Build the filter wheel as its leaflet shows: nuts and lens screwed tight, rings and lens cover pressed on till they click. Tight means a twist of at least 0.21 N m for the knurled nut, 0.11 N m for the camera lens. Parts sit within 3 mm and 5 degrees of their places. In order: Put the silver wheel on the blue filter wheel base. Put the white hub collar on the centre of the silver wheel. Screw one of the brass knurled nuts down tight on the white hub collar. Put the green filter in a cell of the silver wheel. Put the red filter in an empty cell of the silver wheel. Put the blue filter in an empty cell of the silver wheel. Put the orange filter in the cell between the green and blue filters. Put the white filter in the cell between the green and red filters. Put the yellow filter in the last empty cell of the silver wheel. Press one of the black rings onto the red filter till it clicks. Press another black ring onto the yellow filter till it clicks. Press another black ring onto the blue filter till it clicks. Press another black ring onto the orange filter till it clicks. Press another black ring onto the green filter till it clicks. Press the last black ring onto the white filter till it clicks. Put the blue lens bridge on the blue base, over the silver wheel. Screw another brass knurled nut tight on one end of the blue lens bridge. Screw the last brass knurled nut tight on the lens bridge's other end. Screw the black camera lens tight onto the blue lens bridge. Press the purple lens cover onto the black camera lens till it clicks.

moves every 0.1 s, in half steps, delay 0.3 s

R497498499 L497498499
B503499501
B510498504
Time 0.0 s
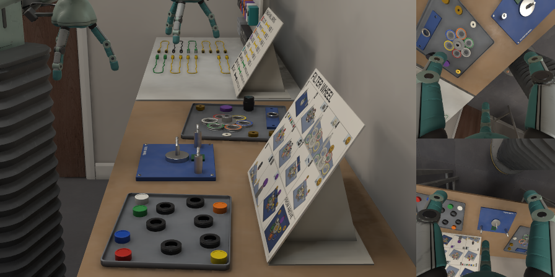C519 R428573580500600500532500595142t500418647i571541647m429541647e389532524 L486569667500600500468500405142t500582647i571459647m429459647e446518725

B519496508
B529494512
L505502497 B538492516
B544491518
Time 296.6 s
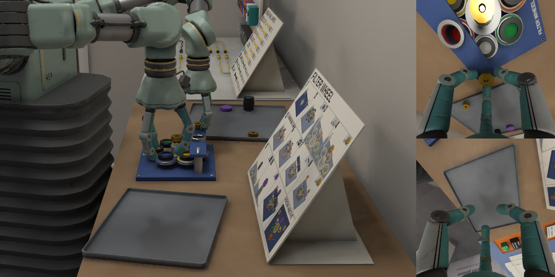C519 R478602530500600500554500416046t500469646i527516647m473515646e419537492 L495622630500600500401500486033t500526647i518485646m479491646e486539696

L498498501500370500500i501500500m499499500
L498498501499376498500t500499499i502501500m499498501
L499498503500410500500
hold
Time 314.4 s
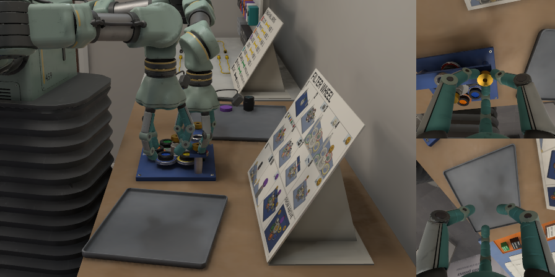C519 R478602530500600500554500416046t500469646i527516647m473515646e419537492 L496621586500600500518500402023t500518646i517489646m482490646e487546654

L499498503500648500500
L499498503500648500500
L499498503499648498500
L499498503499650498500
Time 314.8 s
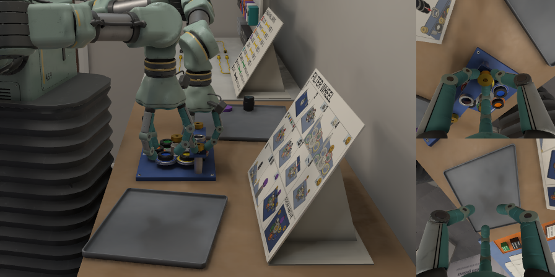C519 R478602530500600500554500416046t500469646i527516647m473515646e419537492 L495621586500600500439500421023t500519646i517489646m482491646e486544654

L499498503499650498500i484512491m521509489
L499498503500650500500
L499498503500648500500
L499498503500638500500
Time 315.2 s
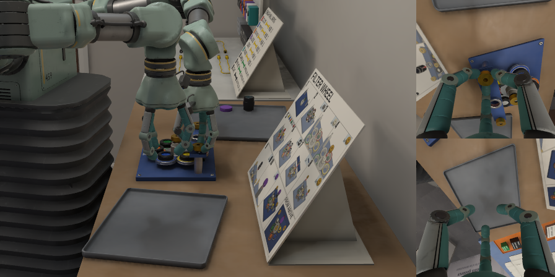C519 R478602530500600500554500416046t500469646i527516647m473515646e419537492 L495621586500600500400500494023t500519646i517490646m482491646e486542654

L499498503500596500500
L498498501500552500500
hold
hold
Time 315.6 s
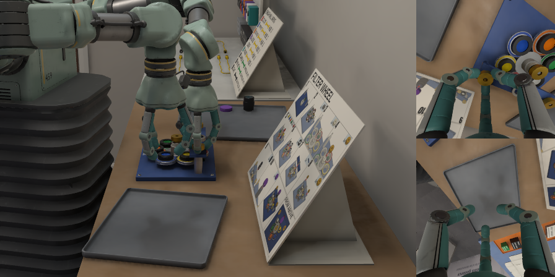C519 R478602530500600500554500416046t500469646i527516647m473515646e419537492 L495621586500600500424500565023t500519646i518491646m483490646e486541653

hold
Lt500485493i483510490m518511490
Lt500493497i492505496m509505496
L498498501499490498500t500501500i500500501m500499500
L498498501499454498500t500502500i501499500m499499500
L498500501500410500500t500502500i502498500m498498500
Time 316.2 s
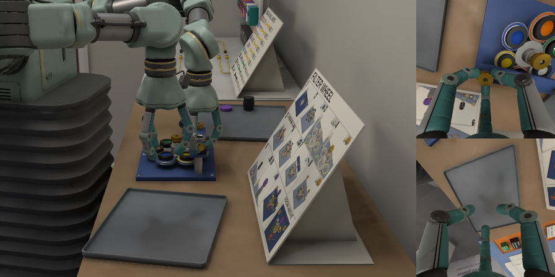C519 R478602530500600500554500416046t500469646i527516647m473515646e419537492 L495621586500600500430500571024t500520647i518490646m483490646e486541653

L498502501500378500500t500503500i503498500m497498500
L499502503500362500500i503498500m497499500
L499500503500358500500t500502500
L499498503500358500500
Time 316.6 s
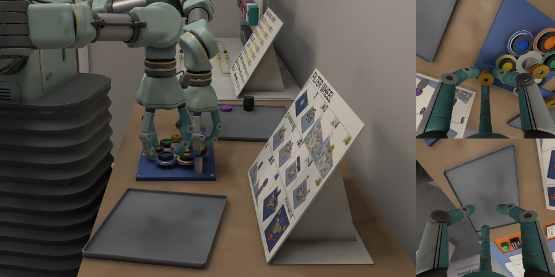C519 R478602530500600500554500416046t500469646i527516647m473515646e419537492 L496622586500600500408500539030t500523647i520489647m481488647e486542653

L499498503500358500500t500501500i501499500m499500500e505522502
L499498503500358500500
L497500504500356500500
L497500504499356498500
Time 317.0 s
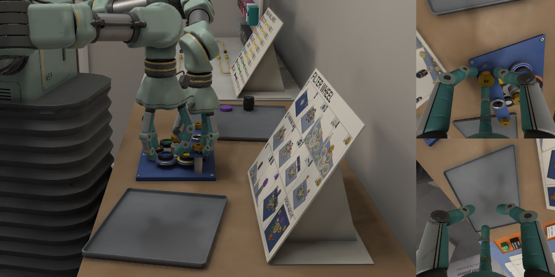C519 R478602530500600500554500416046t500469646i527516647m473515646e419537492 L496622586500600500408500460034t500525647i522488647m479487647e486543653

L497498504499356498500m499500500
L497498504499356498500
L499496503498358501500
L499498503498358501500
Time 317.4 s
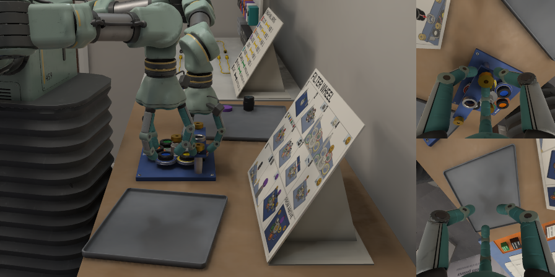C519 R478602530500600500554500416046t500469646i527516647m473515646e419537492 L496622586500600500466500406035t500525647i523487647m478488647e487546654

L499498503500358500500
L497498504500356500500
L496496502500356500500
L496496502500356500500
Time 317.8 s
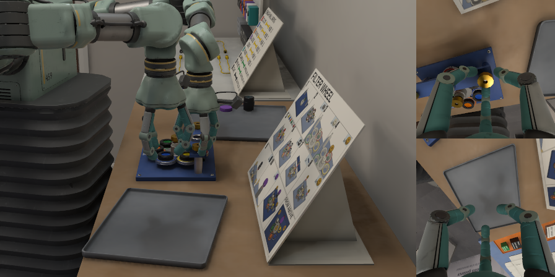C519 R478602530500600500554500416046t500469646i527516647m473515646e419537492 L496622586500600500554500416036t500525647i523487647m478487647e488548655

L496498502500356500500
L498498501500358500500
L499498503500358500500
L499498503500358500500
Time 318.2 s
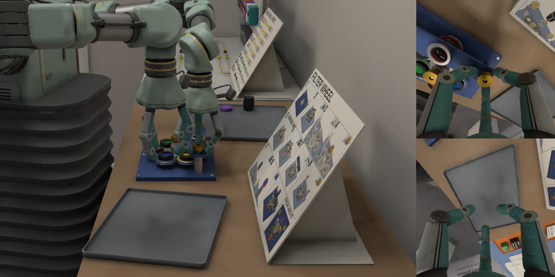C519 R478602530500600500554500416046t500469646i527516647m473515646e419537492 L496622586500600500599500483036t500525647i523487647m478487647e488550655

L497498504500356500500
L497498504499356498500
L497498504499356498500
L498498501500358500500
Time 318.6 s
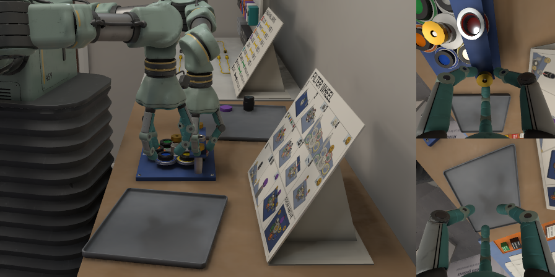C519 R478602530500600500554500416046t500469646i527516647m473515646e419537492 L496622586500600500580500560036t500525647i523487647m478488647e489553655

L499498503500358500500
L499496503500364500500
L497498504500402500500
L497498504498446501500
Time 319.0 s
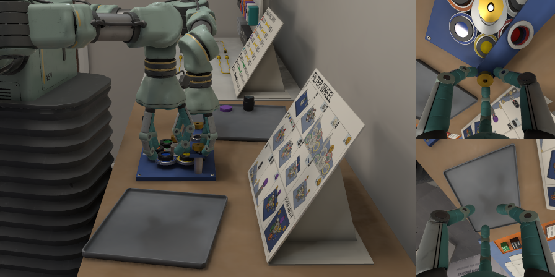C519 R478602530500600500554500416046t500469646i527516647m473515646e419537492 L496622586500600500511500599036t500525647i523487647m478488647e489556656

hold
hold
hold
hold
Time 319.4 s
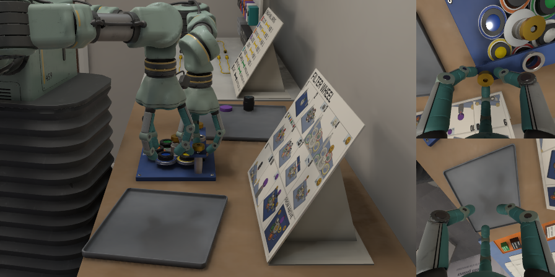C519 R478602530500600500554500416046t500469646i527516647m473515646e419537492 L496622586500600500478500598036t500525647i523487647m478488647e489559656

hold
hold
Lt500501500
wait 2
Lt500494500i495502500m505502500
L497496504500502500500t500494500
Lt500494500m505502500
L499498503500510500500t500499500i495503500m505503500
L499498503499548498500i499501500m505503500
L499498503499592498500t500495498i496503498m504502498
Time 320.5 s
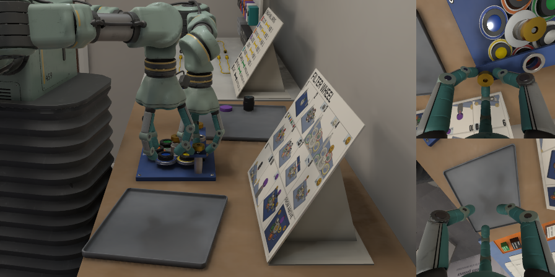C519 R478602530500600500554500416046t500469646i527516647m473515646e419537492 L496622586500600500479500598028t500522647i519489647m481489647e489559656

L499498503499626498500t500489495i489507494m510505494
L497498504502642499500t500484493i483512490m516508490
L499498503502648499500t500488495i486511492m513507493
L499498503502650499500i487511493
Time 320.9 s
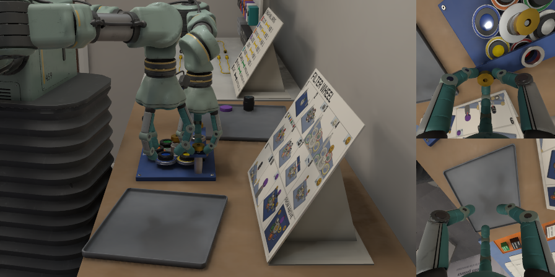C519 R478602530500600500554500416046t500469646i527516647m473515646e419537492 L496622586500600500509500600026t500521647i518488647m483491647e489556657

L499496503500650500500
L499496503500650500500t500488495i486512492m515507492
L500496504500650500500t500486494i484513491m517508491
L500496504500650500500t500485493i482515489m519509489
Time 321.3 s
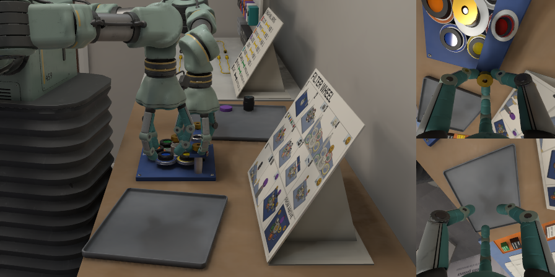C519 R478603530500600500554500416046t500469646i527516647m473515646e419537492 L496622586500600500580500560024t500519646i517488646m483491646e489552655

L500498504500650500500
L500496504499650498500m520510489
L500496504499650498500
L500496504499650498500
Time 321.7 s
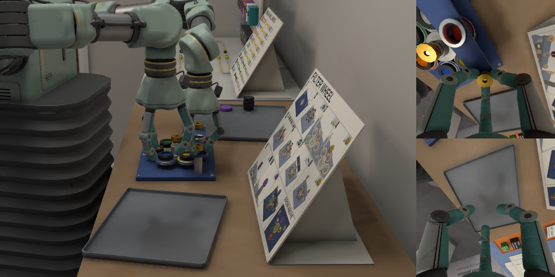C519 R478602529500600500554500416046t500469646i527516647m473515646e419537492 L495622586500600500595500468023t500519646i517488646m483490646e488549655

L500498504500650500500
L502498504500648500500
L502498504500648500500
L502498504500650500500i484515490m520508489
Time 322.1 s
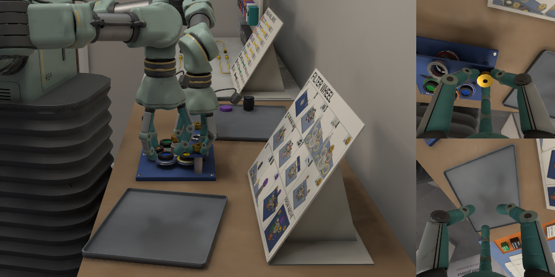C519 R478602530500600500554500416046t500469646i527516647m473515646e419537492 L495622586500600500548500412023t500519646i517488646m483491646e487546654

L502498504499650498500
L502498504499650498500
L502498504500650500500
L500498504500650500500
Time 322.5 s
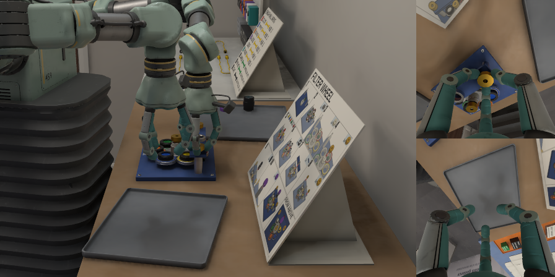C519 R478602530500600500554500416046t500469646i527516647m473515646e419537492 L495622586500600500456500410023t500520647i516489646m483491646e487544654

L493498508503652501500t500482492i491508494m525508489
L488500517503654501500i489502494m524514488
L488500526504654500500
L493498535506644499500t500484492i494499498m509515493
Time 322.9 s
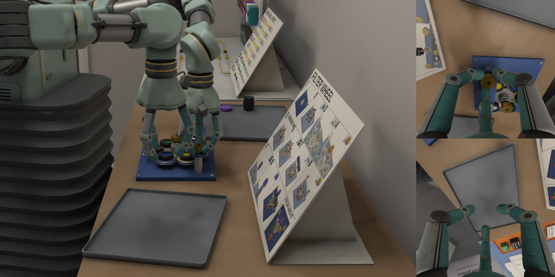C519 R479603529500600501554501416046t500469646i527516647m473515646e419537492 L497622583501600498407501463022t500522648i509501641m480486647e486543653

L500498531504604498500t500487494i493500498m502512497
Lm497510501
L516500519502520499500
Lt500487494i488498496m493511502
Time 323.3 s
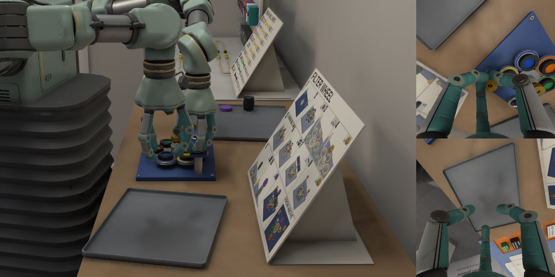C519 R477602530500600500554500416046t500469646i527516647m473515646e419537492 L493622584500600499414501551008t500514645i509503640m508491636e486542653

Li487498495m493511502
hold
L500498504500500500500
hold
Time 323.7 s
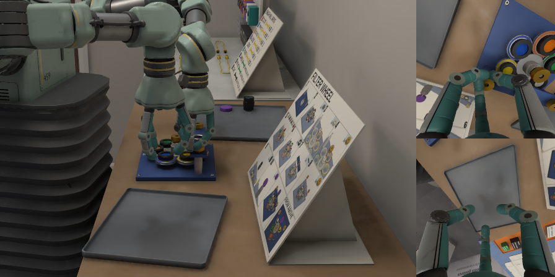C519 R478602530500600500554500416046t500469646i527516647m473515646e420537492 L493622584499600499420500560009t500514646i509505641m509491635e486542653

hold
Lt500486493i487498495m496511501
L496498502500500500500
hold
